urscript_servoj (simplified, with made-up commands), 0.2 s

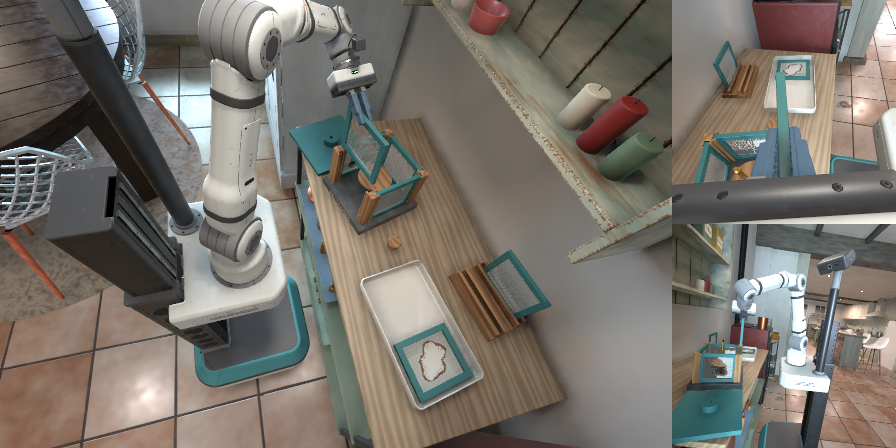R joints -49 14 102 -44 100 -49, 421 187 368, 21 -80 -57, -97 -25 0, 11. Torso joints 530. Base. Camera 124 -370 880, 24 46 -86, 96 -27 13
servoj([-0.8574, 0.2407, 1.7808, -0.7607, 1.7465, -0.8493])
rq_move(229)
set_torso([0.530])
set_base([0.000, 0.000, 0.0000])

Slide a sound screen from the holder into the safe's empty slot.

servoj([-0.8617, 0.2531, 1.7978, -0.7520, 1.7283, -0.8247])
rq_move(255)
